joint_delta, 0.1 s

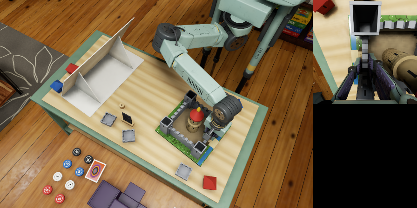R joints 34 109 -85 109 -71 89 78, 652 174 73, 0 -2 -100, -6 -100 2, 19. Torso joints 600. Base. Camera 1064 208 985, -38 -29 -88, -61 79 0

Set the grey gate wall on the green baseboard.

R500500500500500500500506
